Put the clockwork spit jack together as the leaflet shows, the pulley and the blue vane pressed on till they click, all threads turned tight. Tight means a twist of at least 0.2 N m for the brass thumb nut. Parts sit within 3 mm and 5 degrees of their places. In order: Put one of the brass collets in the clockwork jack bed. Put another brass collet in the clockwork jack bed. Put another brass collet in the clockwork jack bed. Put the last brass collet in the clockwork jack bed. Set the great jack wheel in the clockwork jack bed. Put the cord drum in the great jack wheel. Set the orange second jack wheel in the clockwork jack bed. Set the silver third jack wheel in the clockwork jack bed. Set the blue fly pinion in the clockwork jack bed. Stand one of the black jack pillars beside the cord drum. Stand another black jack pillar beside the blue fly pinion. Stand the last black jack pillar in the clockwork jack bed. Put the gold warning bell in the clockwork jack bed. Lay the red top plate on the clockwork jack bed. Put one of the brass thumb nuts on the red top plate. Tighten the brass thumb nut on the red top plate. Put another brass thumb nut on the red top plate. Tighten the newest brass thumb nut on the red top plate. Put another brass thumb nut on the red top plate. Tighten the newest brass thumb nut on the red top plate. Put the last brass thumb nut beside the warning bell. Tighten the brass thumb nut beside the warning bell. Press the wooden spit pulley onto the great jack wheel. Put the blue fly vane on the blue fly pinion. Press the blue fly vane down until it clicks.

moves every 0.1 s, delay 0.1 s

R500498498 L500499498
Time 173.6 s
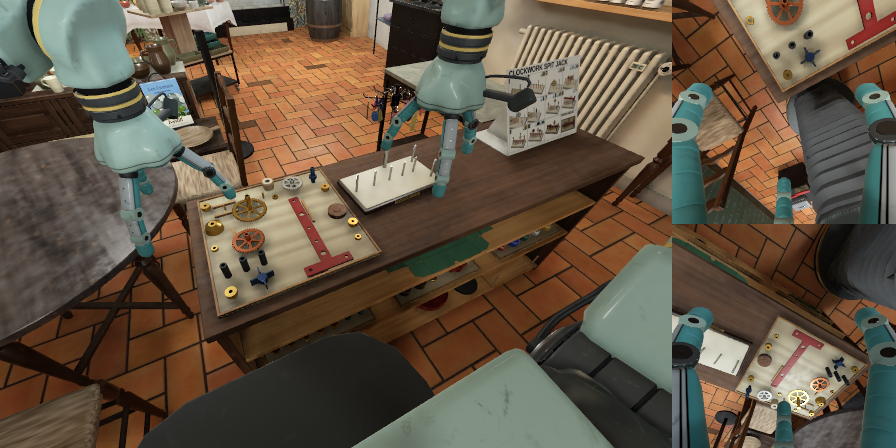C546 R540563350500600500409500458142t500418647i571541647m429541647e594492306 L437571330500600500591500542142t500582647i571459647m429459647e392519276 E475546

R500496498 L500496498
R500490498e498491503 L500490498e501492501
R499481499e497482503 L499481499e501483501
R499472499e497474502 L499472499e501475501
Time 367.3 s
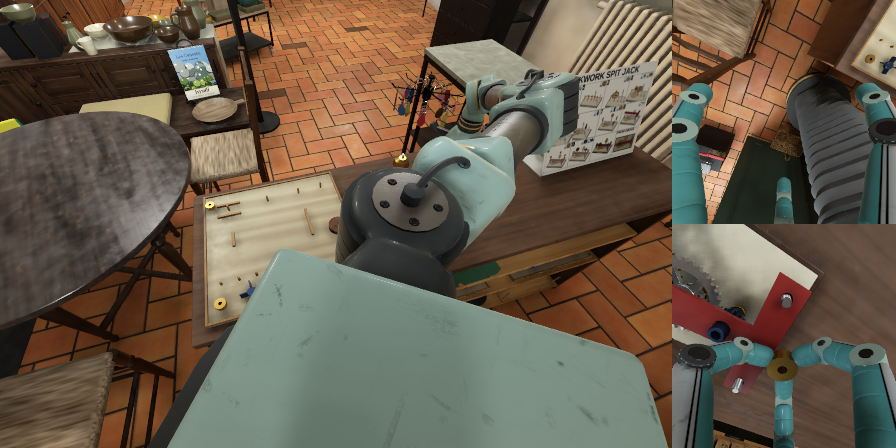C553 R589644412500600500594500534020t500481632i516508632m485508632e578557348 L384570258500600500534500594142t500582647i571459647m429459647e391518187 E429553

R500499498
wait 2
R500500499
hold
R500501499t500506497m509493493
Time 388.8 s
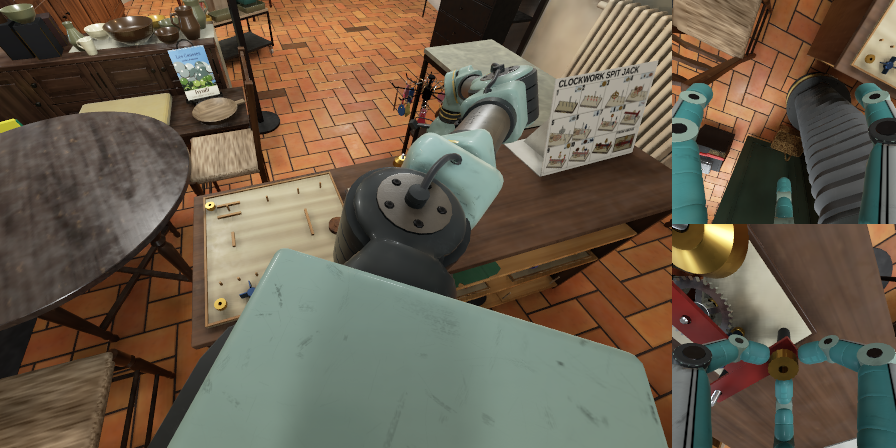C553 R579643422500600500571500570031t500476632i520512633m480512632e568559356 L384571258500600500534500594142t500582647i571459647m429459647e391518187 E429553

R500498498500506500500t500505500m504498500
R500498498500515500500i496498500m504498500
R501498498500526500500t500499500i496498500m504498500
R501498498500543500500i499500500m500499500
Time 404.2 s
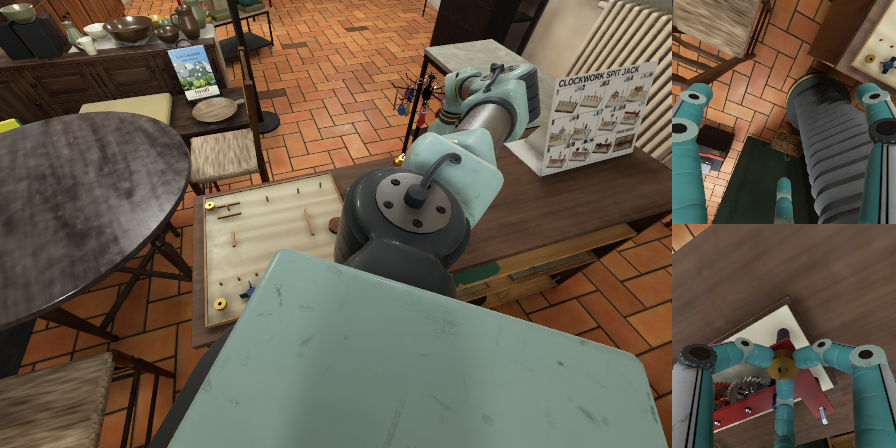C553 R579644421500600500568500427019t500481631i514509631m486509631e568558356 L384571257500600500534500594142t500582647i571459647m429459647e391518187 E429553

R500497499500569500500
R500497499500569500500
R501497499500569500500
R501497499500569500500
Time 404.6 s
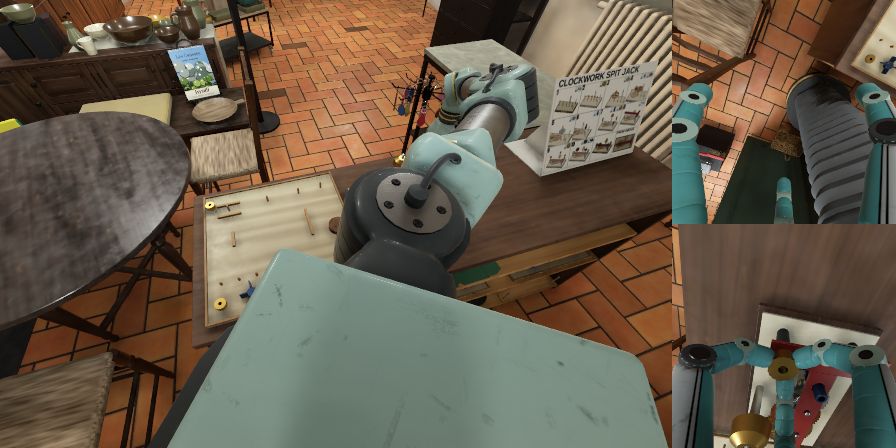C553 R578644421500600500493500400019t500482631i514509631m486509631e568558356 L384571258500600500534500594142t500582647i571459647m429459647e391518187 E429553

R501497499501569500500e499502502
R501497499501569500500
R501497499501569500500m514488488
R502497498500569500500
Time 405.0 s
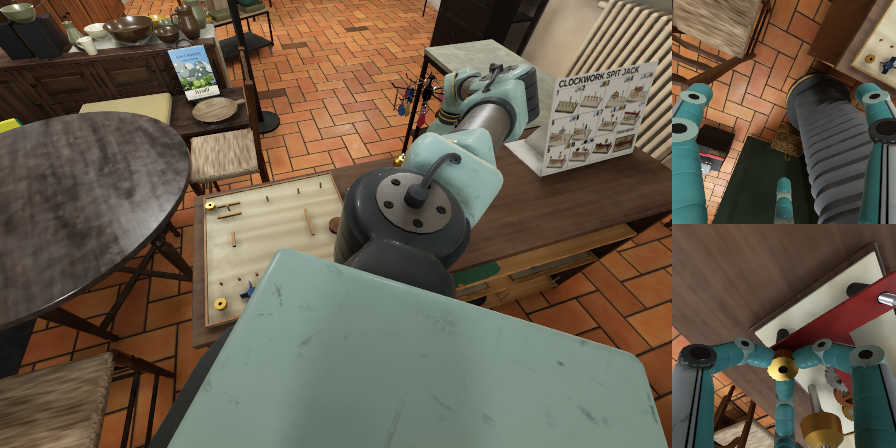C553 R578644421500600500422500438019t500482631i514509631m486509631e568558356 L384571258500600500534500594142t500582647i571459647m429459647e391518187 E429553

R502497498500569500500e498502501
R502497498500569500500
R502497498500569500500
R502497498500569500500
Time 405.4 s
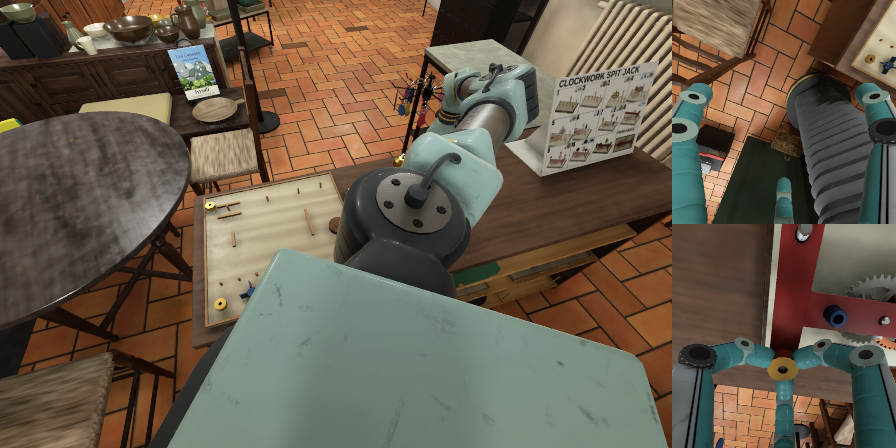C553 R578644421500600500401500515019t500481631i514509631m486509631e568558356 L384571257500600500534500594142t500582647i571459647m429459647e391518187 E429553

R502497497500569500500t500512492i486489489m514488488
R501497497501569500500
R501497497501569500500e501502500
R501497497501569500500
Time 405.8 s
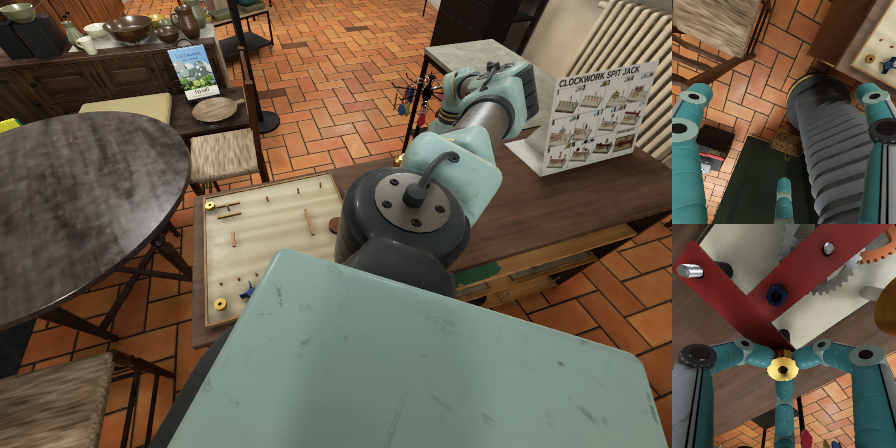C553 R578644421501600500444500583019t500481631i514509631m486509631e568558357 L384571257500600500534500594142t500582647i571459647m429459647e391518187 E429553

R501497497500566501500
R501497497500547501500
hold
hold
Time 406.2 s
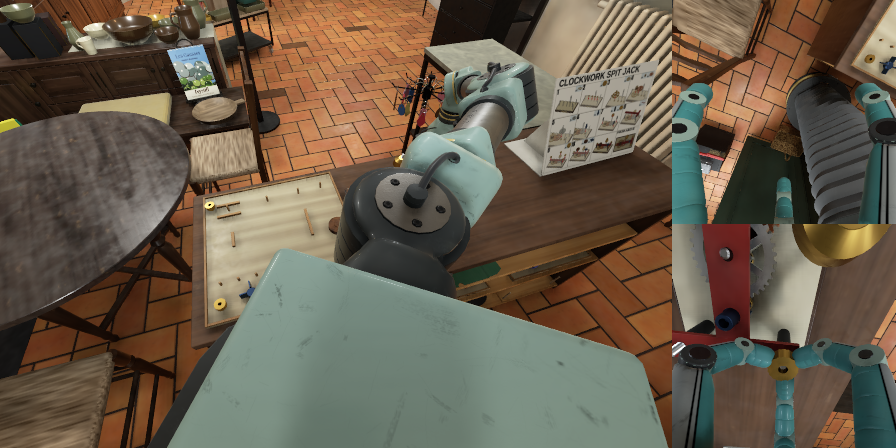C553 R579644421500600500510500600019t500481631i515509631m486509631e568558357 L384570257500600500534500594142t500582647i571459647m429459647e391518187 E429553

hold
Rm513486488
Rt500510494i489492492m511491491
R500497497500498500500t500503498i496497497m504496497
R500497497500493500500t500499500i501500500m499500500
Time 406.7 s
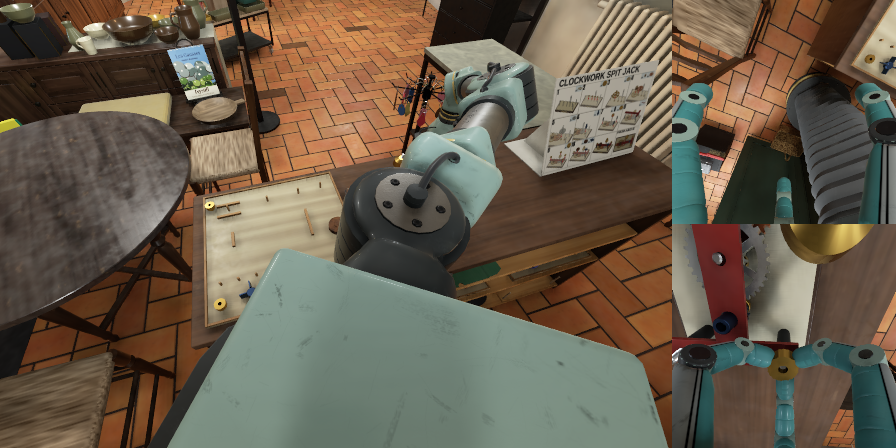C553 R579644421500600500513500599019t500481631i515509631m486510631e568558357 L384570257500600500534500594142t500582647i571459647m429459647e391518187 E429553

R500498497500472500500t500498500i501501500m498501500
R500498497500450500500t500497500i502501500m498501500
R500498497500434500500t500497500i502500500m498501500
R500498498500428500500i502500499
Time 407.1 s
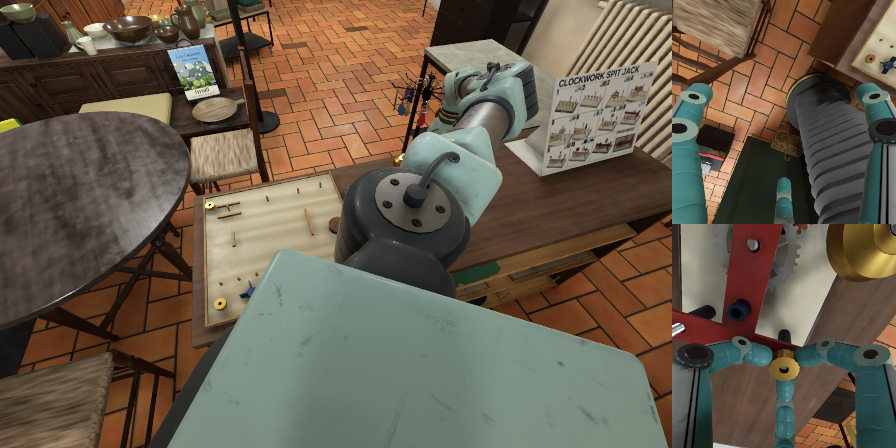C553 R579644421500600500476500597025t500478631i518511632m483511632e568558357 L384570257500600500534500594142t500582647i571459647m429459647e391518187 E429553

R500498498500427500500m499501499e499503500
R500498499500427500500
R501498498501427500500m499501499
R501498498501427500500i501501501m498500501
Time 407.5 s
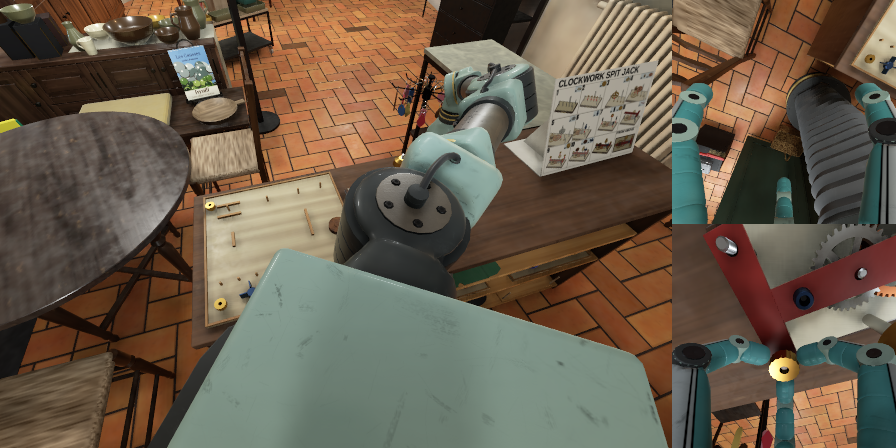C553 R579644421500600500410500544028t500477632i519511631m482512631e568558357 L384571258500600500534500594142t500582647i571459647m429459647e391518187 E429553

R500498498500427500500t500499501
R500498499500431499500i501501501m498500501
R500498499500451499500i501500501
R500499498500474500500e499503500
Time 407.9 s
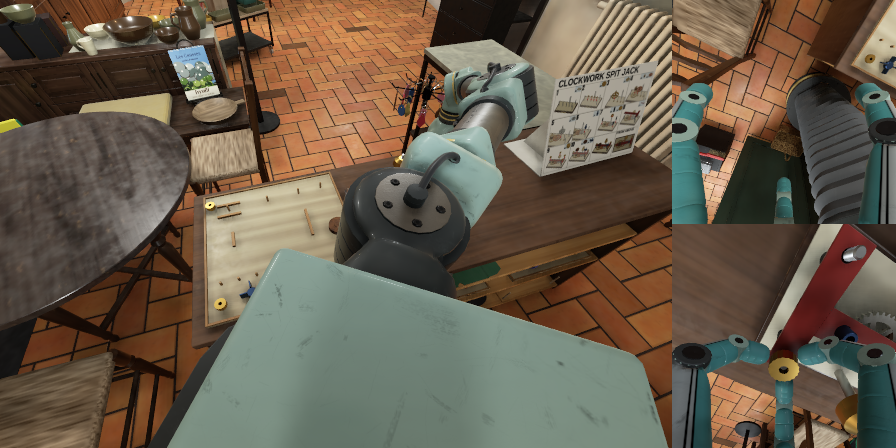C553 R579644421500600500408500462031t500476632i520512632m480512632e568558357 L384571258500600500534500594142t500582647i571459647m429459647e391518187 E429553

R500498498
hold
hold
R501498498500502500500t500505500i496498500m503498501
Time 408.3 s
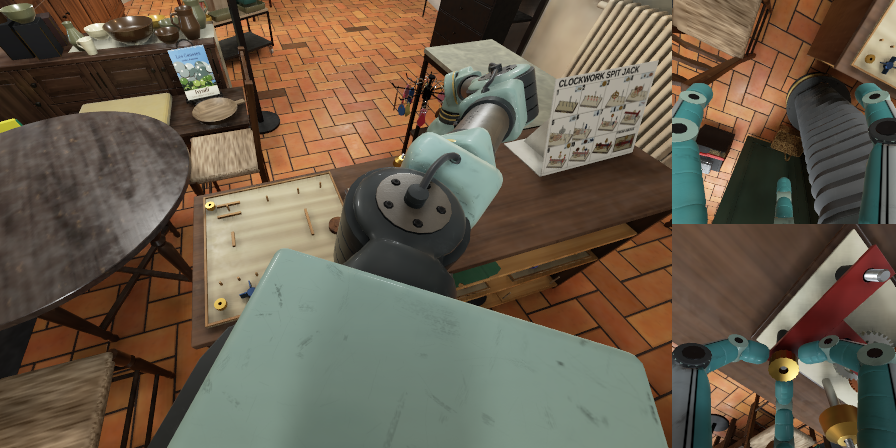C553 R579644421500600500414500449031t500476633i520512633m480512632e568558357 L384571258500600500534500594142t500582647i571459647m429459647e391518187 E429553

R500498498500506500500
R500498498500515500500t500505500i496497500m504498500
R500498499501526500500t500504500i496497500m505497500
R500499498501538500500t500499500i496497500m500500499
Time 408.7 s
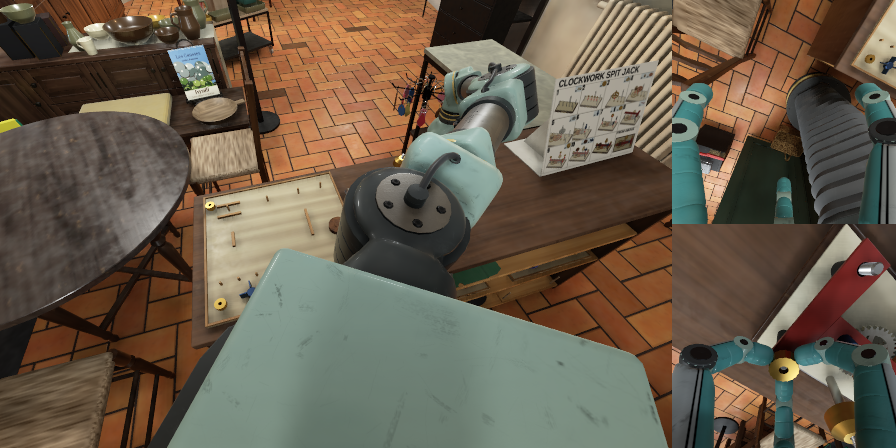C553 R579644421500600500409500459024t500480633i517509633m482511633e568558357 L384571258500600500534500594142t500582647i571459647m429459647e391518187 E429553

R500499498501547500500t500501498i496498497m504497497
R500498498500552500500t500507495i488496492m510493492e498503501
R500498499500553500500t500512493i483493487m517490488
R501498499500554501500t500512492i481493485m518488485
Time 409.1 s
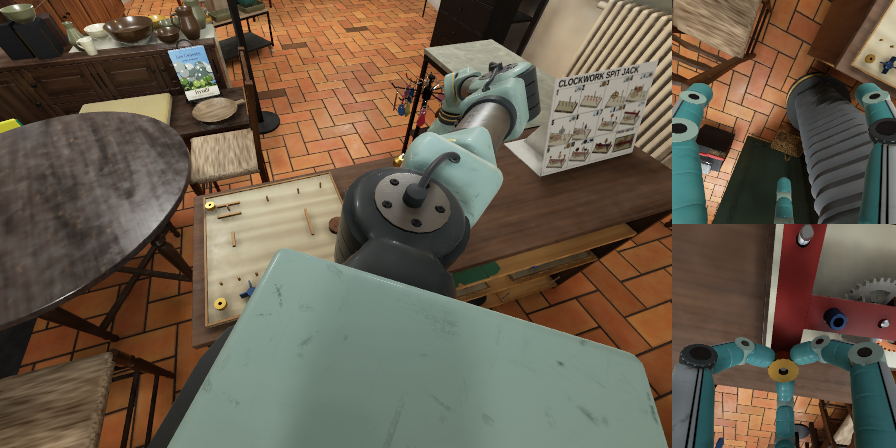C553 R579644421501600500401501513020t500482631i516506632m484511632e568558357 L384571258500600500534500594142t500582647i571459647m429459647e391518187 E429553

R501497499500551500500m517487486
R500497499500537500500i480496487m515486487
Rt500510494i479497487
Rm513484488
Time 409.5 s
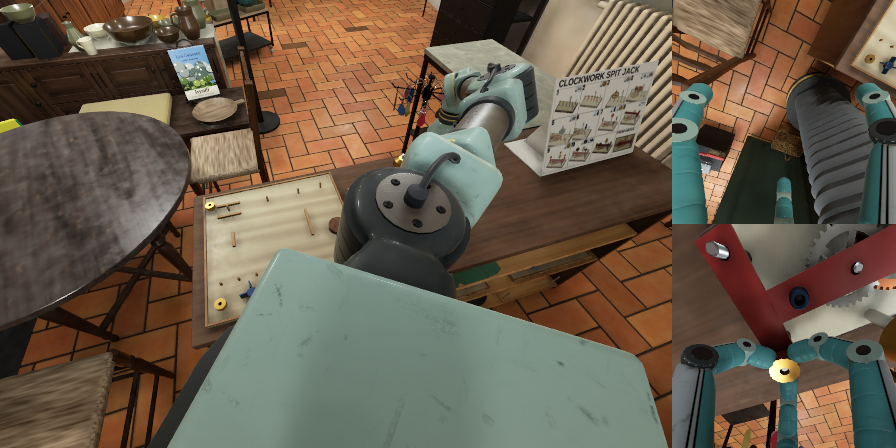C553 R579645421500600500421501561019t500483631i518503631m487513631e568558357 L384571258500600500534500594142t500582647i571459647m429459647e391518187 E429553

hold
Ri478499486m513484487
R500497498501503500500
R500497498501513500500
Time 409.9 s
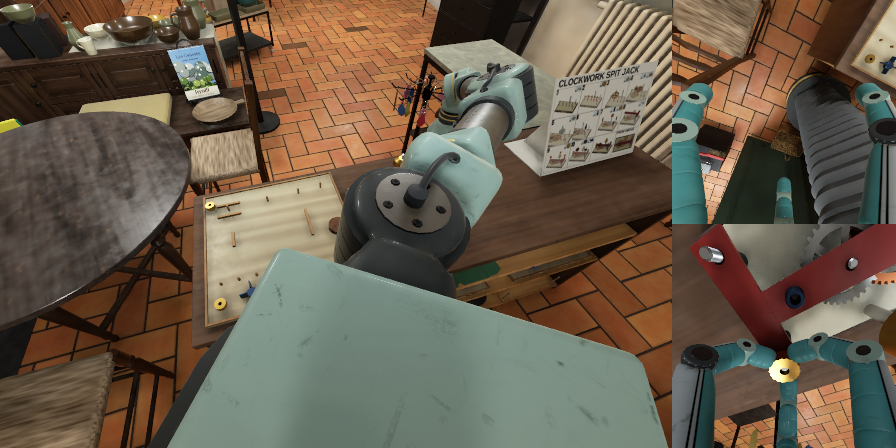C553 R579645421501600500423501563019t500483631i518503631m487513631e568558357 L384571257500600500534500594142t500582647i571459647m429459647e391518187 E429553

R500497499500525500500i478500487m512483487
R500497499500534501500
R500497499500535501500
R501497499500526500500e499503499
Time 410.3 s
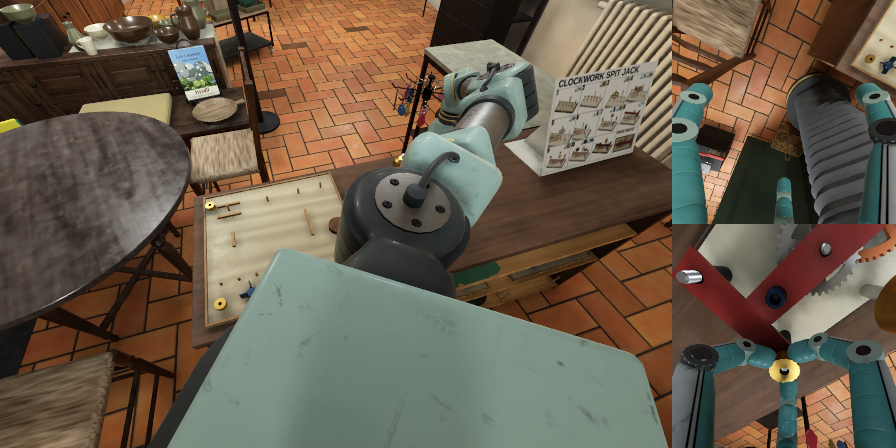C553 R579645421500600500443500582019t500483631i518503631m487513631e568558357 L384571258500600500534500594142t500582647i571459647m429459647e391518187 E429553

R501497499500514500500t500511493i477501487m512482487
hold
Rm511480487
Ri476501486
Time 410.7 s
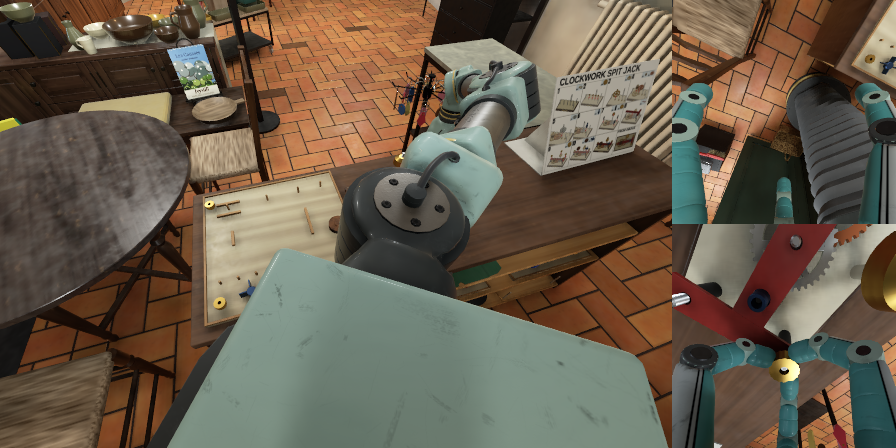C553 R579643421500600500457500590020t500482631i518503632m488513631e568557357 L384569258500600500534500594142t500582647i571459647m429459647e391517187 E429553

R501497498500503500500
R501497498500514500500
R501497498500524500500i476502486m510479487
R501497498500522500500
Rt500513491i482497487m509478486
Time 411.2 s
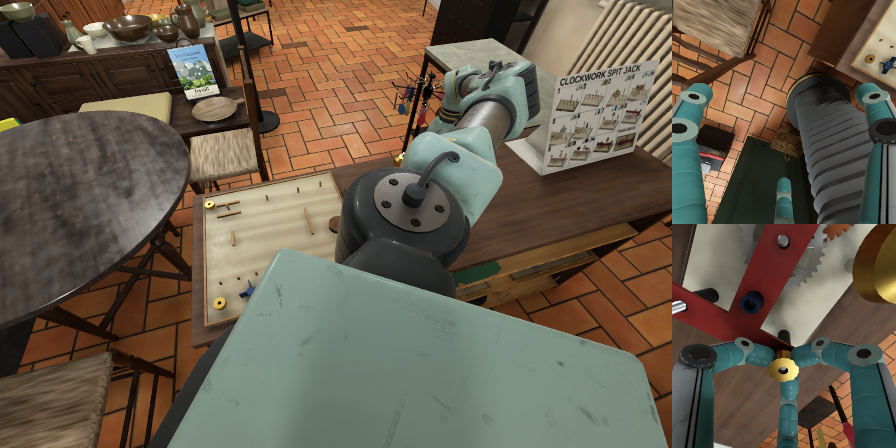C553 R578643421500600500468500595019t500481632i513508631m488513631e568557357 L384569258500600500534500594142t500582647i571459647m429459647e391517187 E429553

R504497497501505500500i484497489
hold
hold
hold
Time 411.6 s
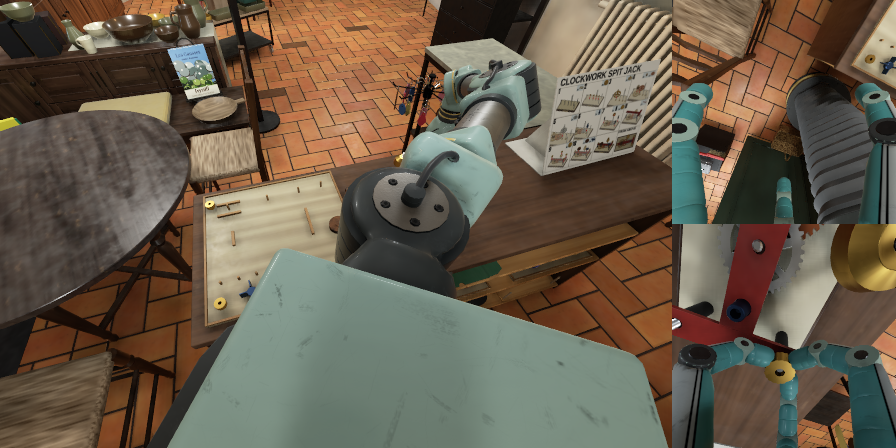C553 R578643421500600500479500598018t500481632i512507631m487513632e568557356 L385570257500600500534500594142t500582647i571459647m429459647e391517187 E429553

Rt500510494i489496493m509483489
Rt500504498i496499498m504495497
Rt500499500i500501500m499500500
Rt500498500i501502500m498500500
Rt500497500i501502499m497500500
Rt500496500i502502499m496500500
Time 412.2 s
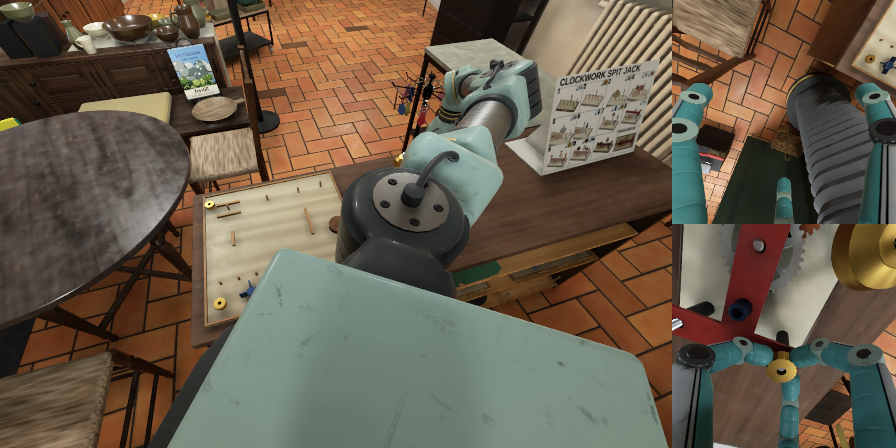C553 R578643422500600500479500598022t500479632i515507632m487516632e569557356 L384569257500600500534500594142t500582647i571459647m429459647e391517187 E429553

Rt500495500i507505500m492501500
Ri507506500m492499500
R500498499500500500500i507506500m495498500
Rt500499501i502502501
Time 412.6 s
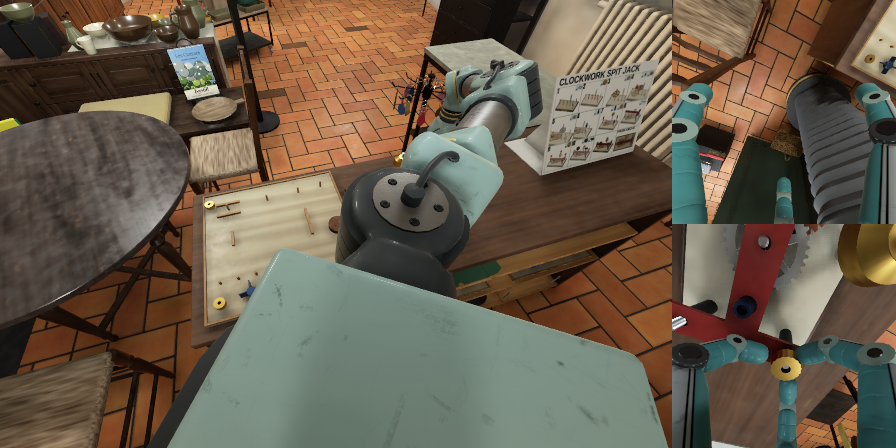C553 R579643421500600500480500598034t500474632i521512632m479515632e568557356 L384569258500600500534500594142t500582647i571459647m429459647e391517187 E429553

R499496498
R500485498500496500500
R500472497500490500500i499499500
R499462496500477500500
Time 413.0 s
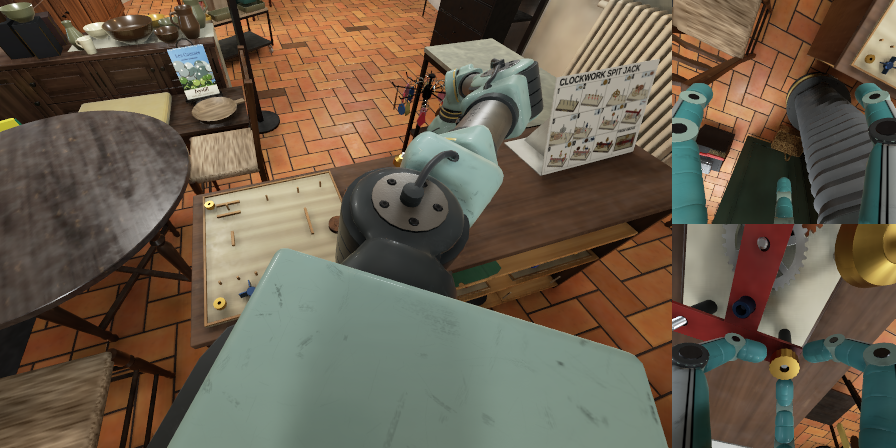C553 R579642421500600500479500598038t500473633i524514633m478514632e569556356 L384570258500600500534500594142t500582647i571459647m429459647e391517187 E429553

R495459492500465500500
R487466485500456500500e516472485
R479477477500452500500e520478481
R473490471500451500500
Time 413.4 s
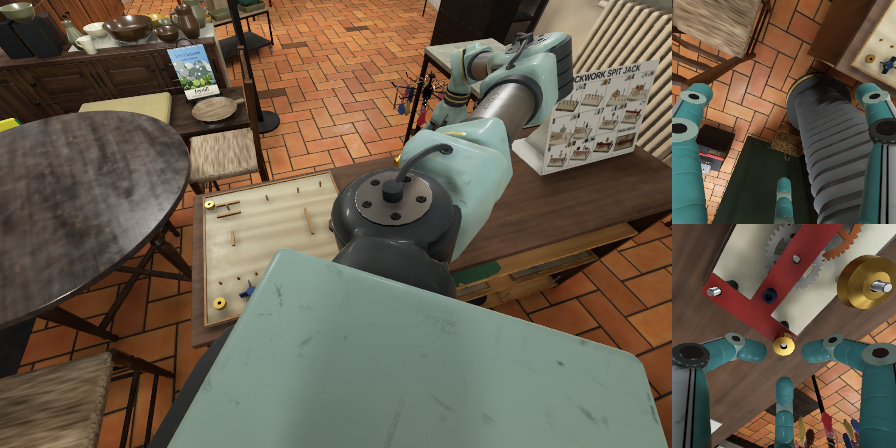C553 R577629419500600500446500584037t500473633i523514633m478514632e573546353 L384569258500600500534500594142t500582647i571459647m429459647e391517187 E429553

R470499468500451500500
R469504467500450500500
R468506467499450500500
R468506467499450500500e507493491
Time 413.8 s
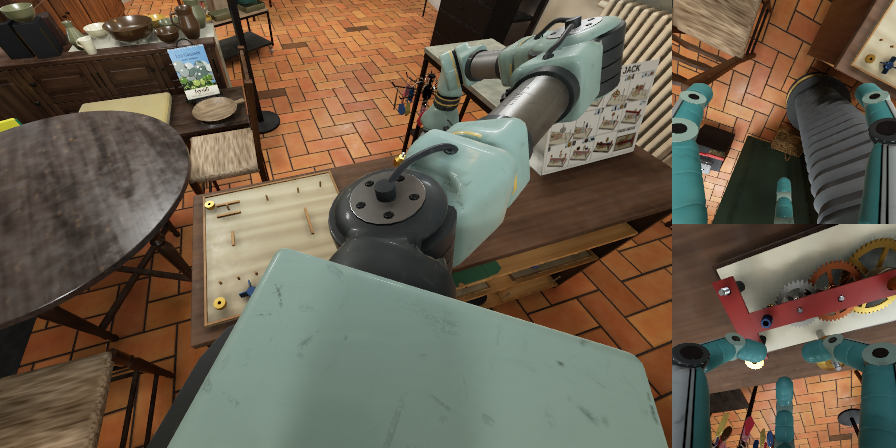C553 R567628410501600501408500539037t500473633i523514633m478514632e580540346 L384569258500600500534500594142t500582647i571459647m429459647e391517188 E429553

R468507466499450500500e506495492
R469507466500450501500e505495493
R470507466500450501500e502493496
R469506466499450500500e499494500
